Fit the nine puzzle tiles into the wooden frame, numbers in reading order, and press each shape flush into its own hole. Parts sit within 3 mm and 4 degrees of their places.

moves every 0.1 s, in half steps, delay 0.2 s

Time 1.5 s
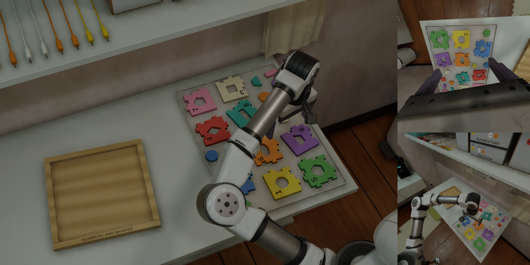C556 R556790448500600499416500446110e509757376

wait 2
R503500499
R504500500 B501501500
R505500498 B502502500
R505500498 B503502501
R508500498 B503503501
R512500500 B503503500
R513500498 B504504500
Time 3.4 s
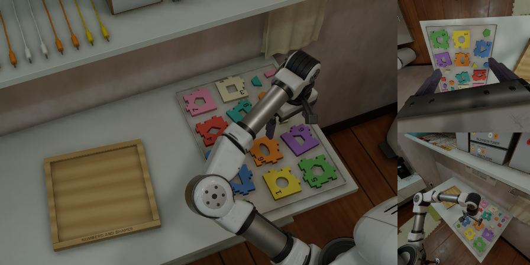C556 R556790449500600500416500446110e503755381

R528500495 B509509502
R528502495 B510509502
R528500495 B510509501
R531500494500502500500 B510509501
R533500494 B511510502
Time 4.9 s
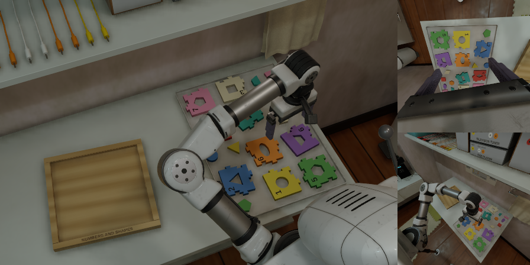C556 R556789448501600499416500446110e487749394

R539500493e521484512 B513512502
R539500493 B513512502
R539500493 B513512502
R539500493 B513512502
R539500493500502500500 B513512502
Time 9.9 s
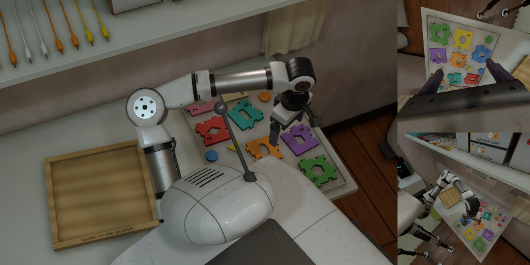C556 R556796448500600500435500424100e468749434

R505552496501428498500
R505552496500428500500e500516507
R505552496500426500500e501522510
R507552497499426497500e500518507
R504552498501428498500e500510504
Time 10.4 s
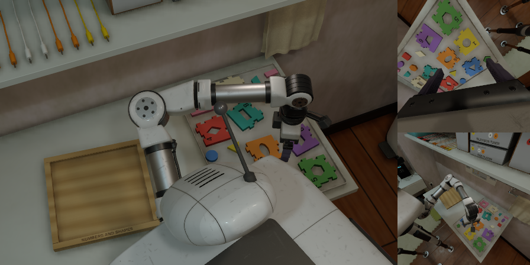C556 R557810447500600500495500400100e468760439

R504552498500428500500e504528512
R505552496498428499500e504530512
R506554499499426497500e504512505
R504552498501426498500e504498500
R505552496500428500500e508500503
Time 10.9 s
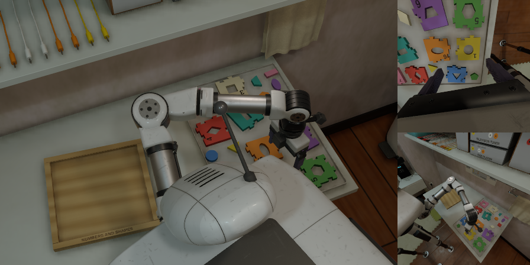C556 R559824446500600500559500419100e468766442

R505552496500428500500e509502504
R505552496501428498500
R505550496501428498500
R506550499501430498500
R506548499498434499500
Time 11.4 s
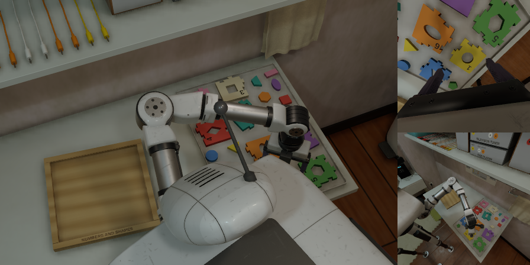C556 R560838445500600501597500474100e470766443

R504540498498442499500
R504532498500452500500
R501526498501464498500
R501518498501474498500
R501510498500486500500
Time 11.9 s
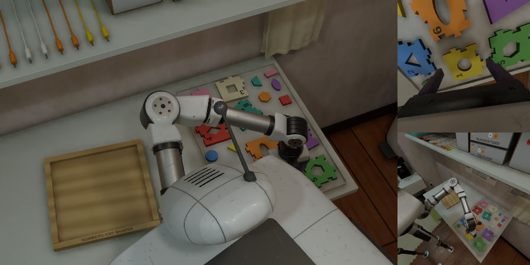C556 R561849445500600500596500527100e474767444

hold
R500500500
hold
hold
R497510501
R496520500
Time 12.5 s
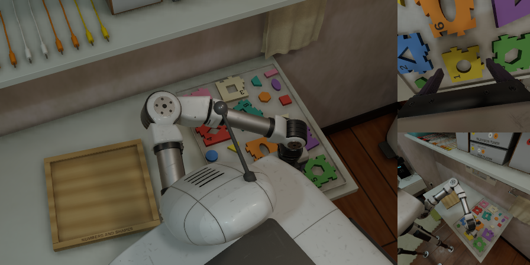C556 R561851444500600500593500536100e474767444

R496524500
R500522500
R500518500
R500512500
hold
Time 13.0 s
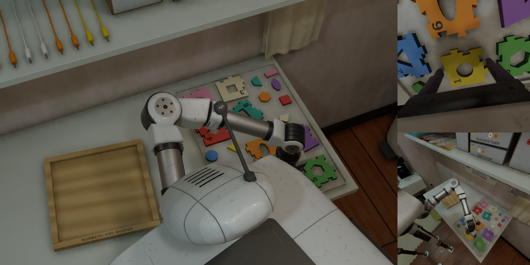C556 R560856444500600500593500535100e474770445

hold
hold
R500500500500500500497
R500500500500500500496
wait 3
R500500500500500500497
hold
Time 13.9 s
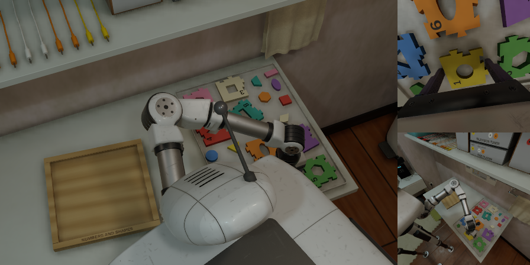C556 R560857444500600500593500536096e474770445

R500500500500500500497
hold
R500500500500500500497
hold
hold
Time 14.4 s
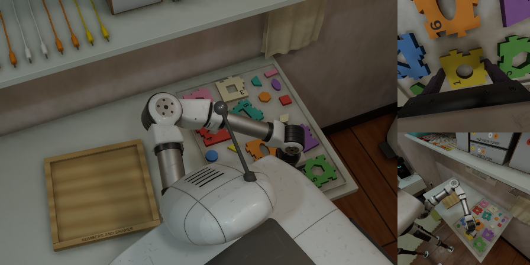C556 R560857444500600500593500536090e474770445

hold
R500482500
R496466500500502500500
R473460501500508500500
R446462503500516500500
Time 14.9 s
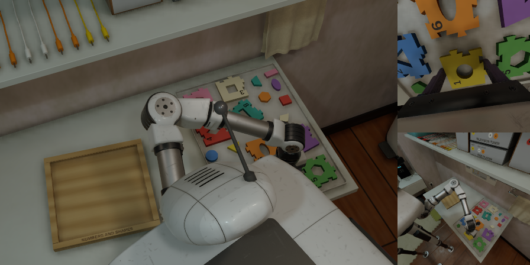C556 R560853444500600500594500535087e474768444

R415470502500524500500
R395480504500530500500
R382488505499534502500
R377492506499536502500e389508433
R377494506499538502500e388514423
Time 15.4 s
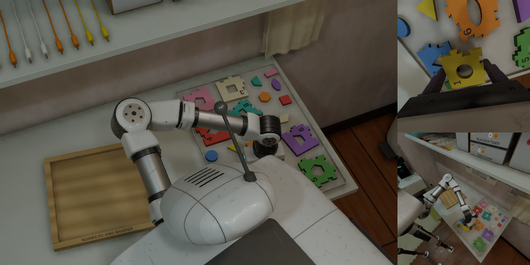C556 R541846445501600501599499516087e456765437

R375496505499538502500
R375498505499538502500
R375498505499536502500
R375498505499536502500
R376500503499538502500
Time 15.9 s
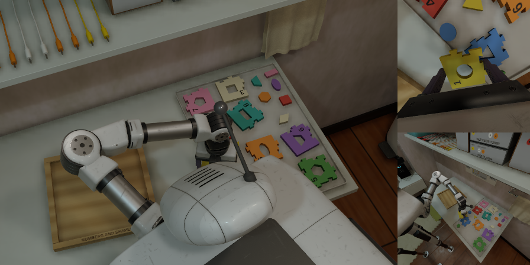C556 R508845447501600500598499481087e428768415

R376500503501538503500
R375500505501538503500
R374500507499538502500
R375500505499538502500
R375502505500536500500
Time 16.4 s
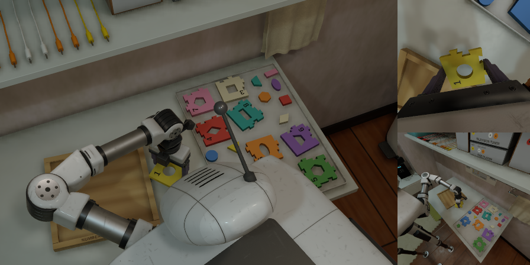C556 R471845448500600500584500446087e410773383

R375502505500536500500
R375502505499538502500
R376502503499538502500
R376504503499538502500
R378506504501538503500
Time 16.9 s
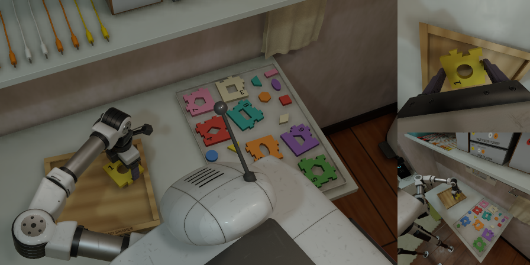C556 R441845450501600500564500423087e406777368

R382506505502536501500
R390508505500532500500
R406510506499528502500
R423512505501524503500
R446514503501518503500
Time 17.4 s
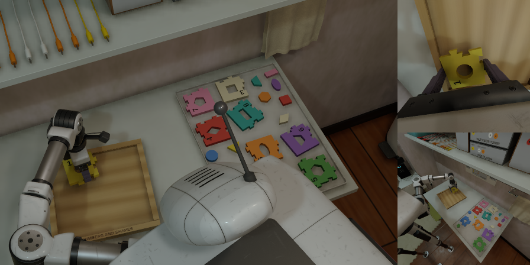C556 R407848451501600500534500406087e405783361

R464516500500512500500
R482510502
hold
hold
hold
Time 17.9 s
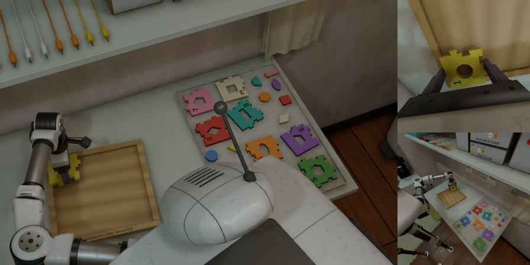C556 R399851451501600500524500403087e405785361

hold
R506502502
R509504504498500499500
R508506503
R502508501
R498508499
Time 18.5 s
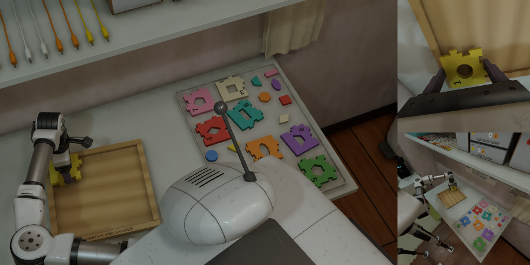C556 R400851452501600500525499403087e405785362

R500506500
R500506500
R500506500
R500506500
R500504500
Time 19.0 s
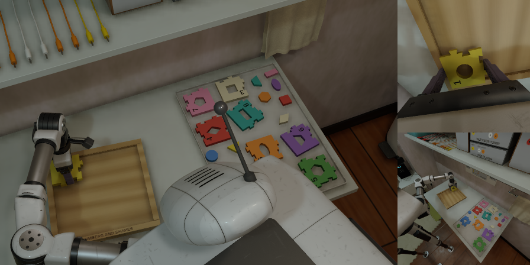C556 R400853452501600499525499403087e405786362

hold
hold
R500502500500500500508
hold
R500500500
hold
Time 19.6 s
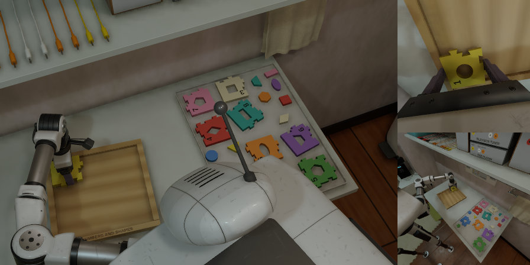C556 R400854452501600499525499403087e405786362

hold
hold
R508486498500500500512
R520472499
R542470498
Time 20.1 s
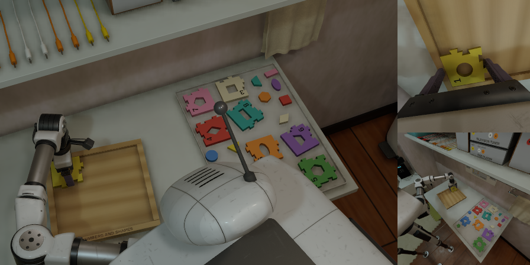C556 R400853452501600499525499403102e405786362

R564476496
R589482495
R606486495
R618492495500500500500e501492513
R623494494e502494523
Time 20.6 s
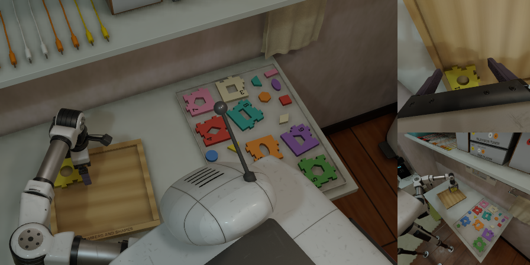C556 R416847451501600499525499403107e405782361

R623498494500498500500e503494533
R625498495
R625500495
R625500495
R623502494501500498500
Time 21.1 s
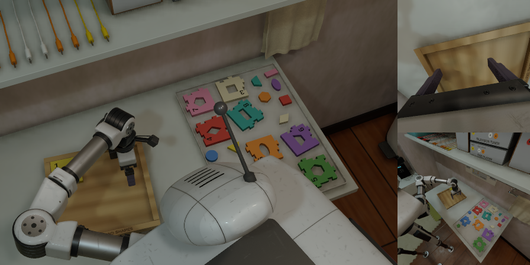C556 R449845449500600500526500403107e406779369

R624502492
R626502493500498500500
R625502495
R623504494
R623506494501500498500
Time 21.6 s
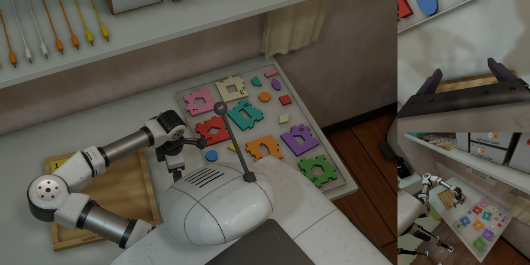C556 R483846447499600500527500404107e411776389

R619508493
R610508495
R593510496501498498500
R576514497
R554518497
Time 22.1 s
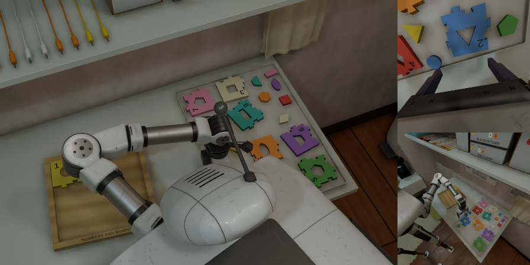C556 R514847445499600500527500404107e427774417

R537518498
R519512500
hold
hold
hold
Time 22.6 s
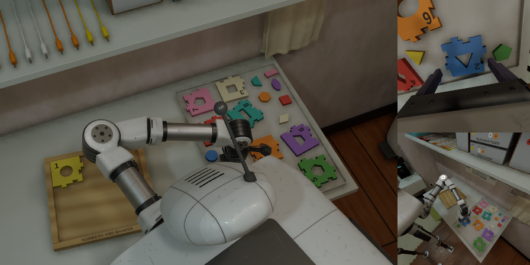C556 R524851445500600500528500404107e437776428

R501508498
R501518498
R501522498e503520507
R500522500
R500518500
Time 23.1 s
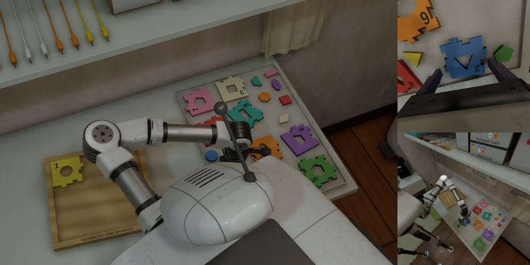C556 R524854445500600500528500404107e438777428

R500512500
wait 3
R500500500500500500497
hold
R499500502500500500496
hold
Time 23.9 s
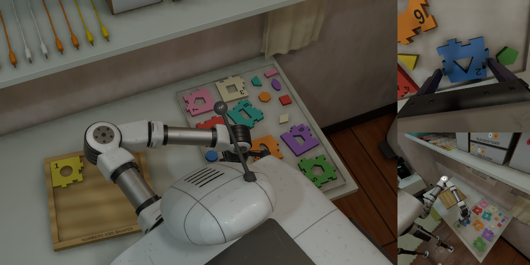C556 R525857445500600500528500404107e438780429

R500500500500500500497
hold
R500500500500500500497
R500500500
R500500500500500500497
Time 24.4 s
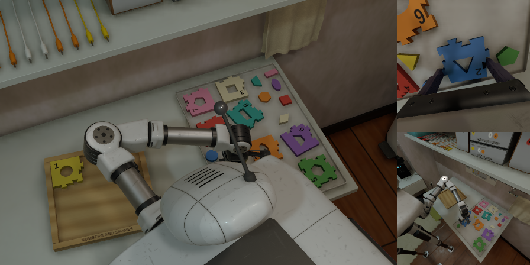C556 R524857445500600500528500404098e438780429

hold
hold
hold
R500484500
R496466500500502500500
R475458503500512500500
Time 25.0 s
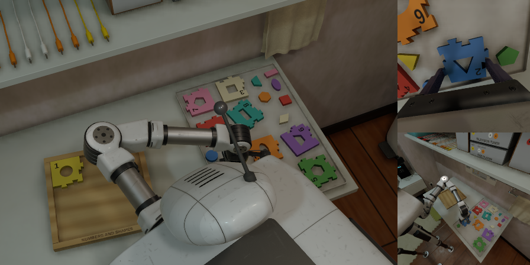C556 R524857445500600500527500404095e438780429

R450460508500522500500
R421468511499534502500
R400478514499544502500
R388488515499548502500
R380492515499552502500
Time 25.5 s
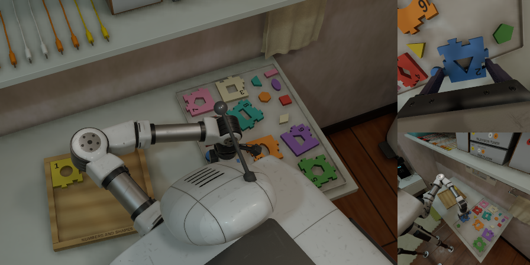C556 R514847446500600500512500401095e429775420

R378494516499554502500
R378498516499554502500
R378500516499554502500
R378500516499554502500
R379498517499554502500
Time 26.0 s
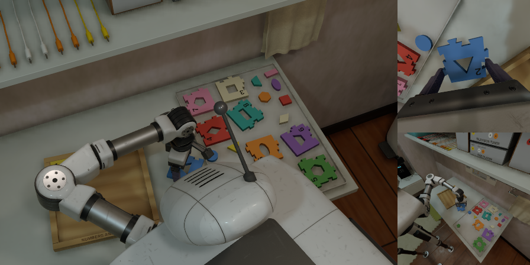C556 R483845451500600500465500406095e413779395

R379500517499554502500
R379502517500554500500
R380504515500552500500
R386506514499550502500
R393508514501548503500
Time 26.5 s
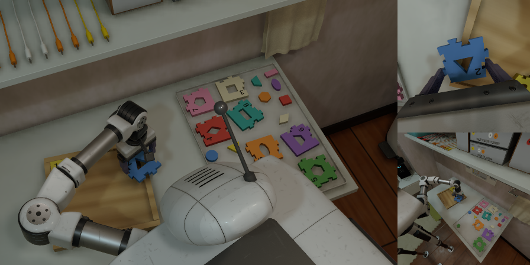C556 R451845455501600500425500434095e406783376

R409510512501540503500
R427514510499532502500
R450518508499524502500
R467518507502516501500
R483512504502508501500
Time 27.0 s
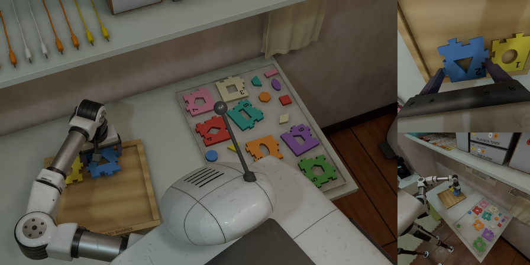C556 R424848459500600500405500468095e405787371

hold
R500500500
hold
hold
R500504500499500497500
R497508501
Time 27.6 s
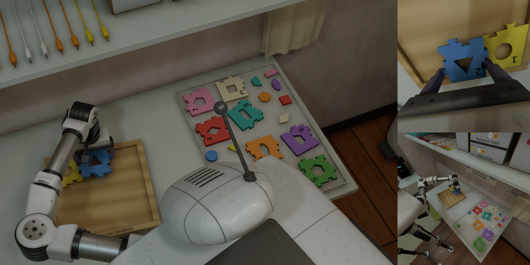C556 R420851459500600500403500476095e405788370

R497508501499500497500
R500506500
R500506500
R500506500
R500504500
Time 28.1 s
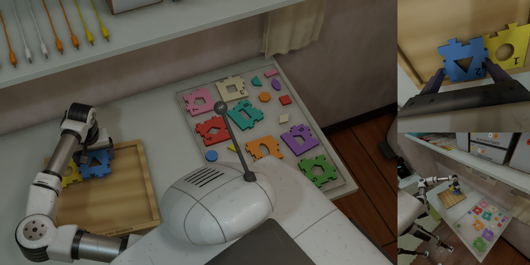C556 R420852459502600500403502476095e405790370

R500504500
hold
hold
R500500500
hold
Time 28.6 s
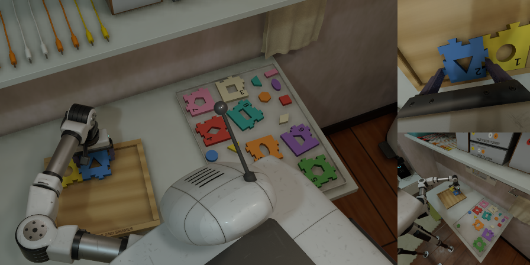C556 R419853459502600500403502476095e405790370

R500500500500500500509
hold
hold
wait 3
R507486504500500500496
R518472512
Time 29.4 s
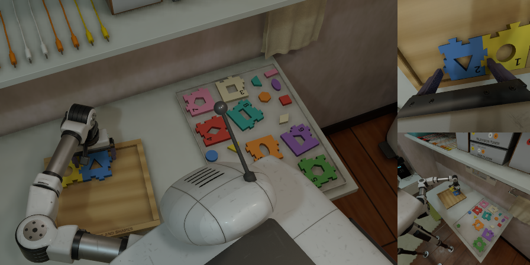C556 R419853459502600500403502476104e405790370

R539468525
R559474538
R578482553500498500500
R593486563
R602490566500498500500
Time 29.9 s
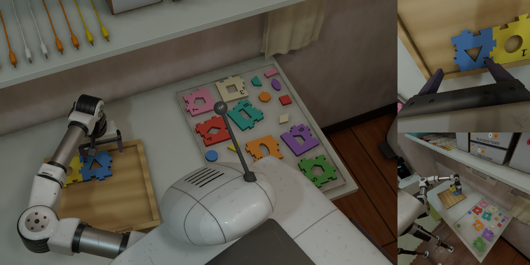C556 R427848464502600500403502476100e406787377

R607492570e533504593
R607496570502498501500e541504595
R606498571502496501500
R606498571
R609498571501498498500
